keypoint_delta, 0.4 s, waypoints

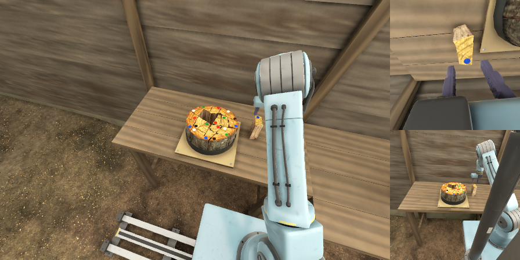R 341 568 546, 0 100 2, -99 0 15, 45. Base. Camera 733, 0 79 62, 100 0 0

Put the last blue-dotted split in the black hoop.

R497537502498501492499500498 B500500500
